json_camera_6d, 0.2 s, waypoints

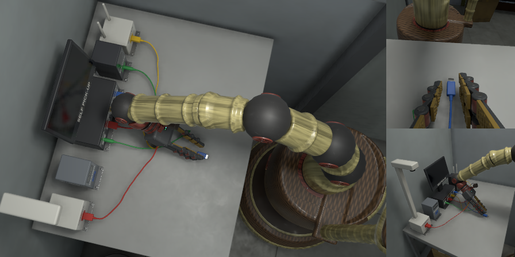R 9 65 1464, 69 43 58, -26 90 -36, 30. Camera 1491, 0 -20 -98
{"arm": {"position": [0.009, 0.065, 1.464], "rotation": [0.672, -0.095, -0.734, -0.264, 0.896, -0.358], "gripper": 0.030}}

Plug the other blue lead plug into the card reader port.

{"arm": {"position": [0.010, 0.067, 1.469], "rotation": [0.671, -0.096, -0.735, -0.270, 0.892, -0.363], "gripper": 0.027}}
